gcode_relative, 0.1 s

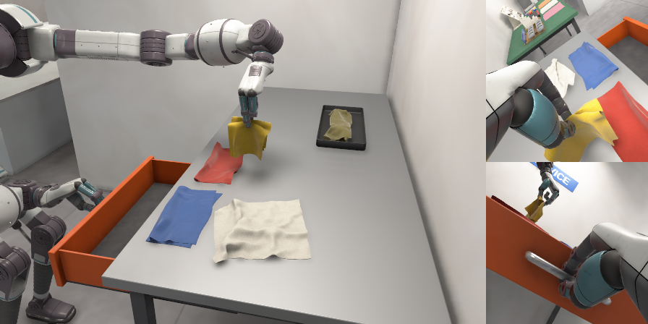R 519 -93 768, 82 2 -58, 58 1 82, 0, tips 23 53 151, 31 67 153, 6 66 152. L 937 103 1024, 0 -1 -100, -1 100 -1, 0, tips 22 -50 152, 24 -70 154, 9 -56 79. Base. Camera 1188 -983 1435, -22 87 -44, 97 24 0

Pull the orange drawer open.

T1 G91 G1 X-4.5 Y0.1 Z-0.1
